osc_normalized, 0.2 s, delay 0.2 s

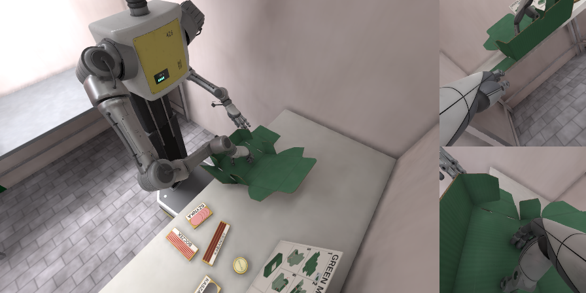R 433 83 818, 0 1 -100, 60 80 1, 69, tips 12 7 133, 25 93 136, 6 92 135, -11 94 131. L 233 340 768, 22 -7 -97, -94 26 -23, 38, tips 30 -105 101, 29 -155 104, 4 -162 115, -19 -157 105. Base. Camera 742 -484 1723, -40 50 -77, 82 58 -5

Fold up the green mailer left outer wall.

[0.000, 0.000, 0.000, 0.000, 0.000, 0.000, -0.31, 0.000, 0.000, 0.000, 0.000, 0.000, 0.000, 0.000, 0.000, 0.000, 0.000, 0.000, 0.000, 0.115, -0.030, -0.067, 0.002, -0.012, 0.016, 0.26, 0.000, 0.000, 0.000, 0.000, 0.000, 0.000, 0.000, 0.000, 0.000, 0.000, 0.000, 0.000, 0.000, 0.000, 0.000]
